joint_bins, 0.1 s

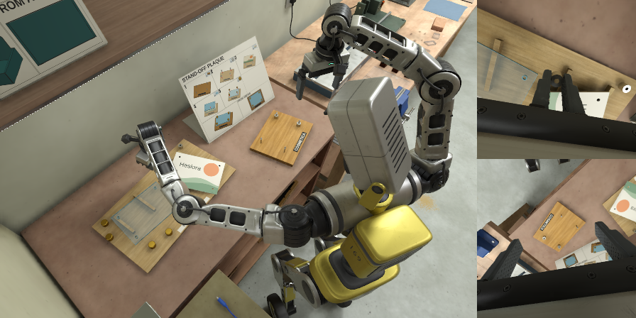R joints 160 -5 -125 57 -15 107 -130, 340 20 435, 0 0 -100, 0 100 0, 110. L joints 73 58 -51 58 -117 97 36, 519 542 94, 13 12 -98, 69 -72 0, 17. Torso joints 393. Base. Camera -204 481 1030, 54 -21 -81, -37 -93 0

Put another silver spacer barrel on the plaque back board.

128 128 128 128 128 128 128 255 125 128 129 144 132 131 134 37 128 128 128 128
